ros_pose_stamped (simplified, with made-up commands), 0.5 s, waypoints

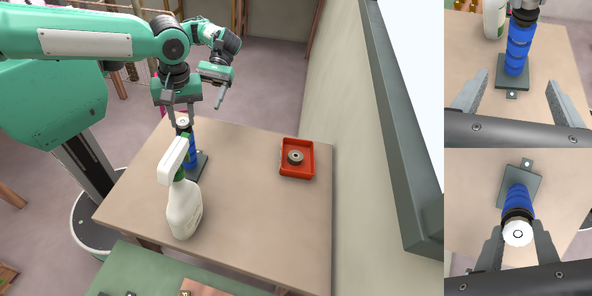R 547 139 204, 0 0 -100, -67 -74 0, 34. L 512 267 167, 23 -84 -50, -97 -26 0, 71. Base. Camera 902 -155 614, -40 52 -76, 79 61 0
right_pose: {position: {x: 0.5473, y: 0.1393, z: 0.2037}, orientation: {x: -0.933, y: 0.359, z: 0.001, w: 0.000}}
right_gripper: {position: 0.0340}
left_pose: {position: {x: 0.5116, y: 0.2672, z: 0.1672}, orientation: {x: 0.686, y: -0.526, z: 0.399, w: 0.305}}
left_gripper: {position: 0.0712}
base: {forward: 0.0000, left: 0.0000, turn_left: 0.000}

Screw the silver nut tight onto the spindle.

right_pose: {position: {x: 0.5478, y: 0.1407, z: 0.2016}, orientation: {x: -0.658, y: 0.753, z: 0.001, w: 0.000}}
right_gripper: {position: 0.0000}
left_pose: {position: {x: 0.5120, y: 0.2674, z: 0.1670}, orientation: {x: 0.686, y: -0.526, z: 0.399, w: 0.305}}
base: {forward: 0.0000, left: -0.0001, turn_left: 0.000}
